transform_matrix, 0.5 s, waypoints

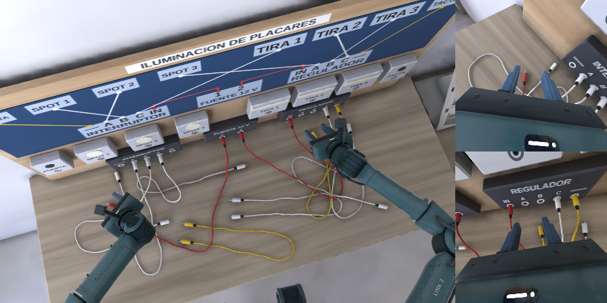R 641 -309 90, 71 7 -70, 10 -99 0, 44. L 593 336 87, 56 44 -70, 62 -78 1, 44. Base. Camera 334 63 1269, 26 -8 -96, -27 -96 0
right matrix: 0.697 0.101 0.710 0.641 0.074 -0.995 0.069 -0.309 0.714 0.005 -0.700 0.090; gripper: 0.044
left matrix: 0.548 0.621 0.561 0.593 0.439 -0.784 0.439 0.336 0.712 0.006 -0.702 0.087; gripper: 0.044
base: 0.000 0.000 0.000

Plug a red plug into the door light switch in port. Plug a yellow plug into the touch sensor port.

right matrix: 0.697 0.108 0.708 0.640 0.079 -0.994 0.074 -0.331 0.712 0.005 -0.702 0.062
left matrix: 0.497 0.703 0.508 0.589 0.499 -0.711 0.496 0.347 0.710 0.007 -0.704 0.062
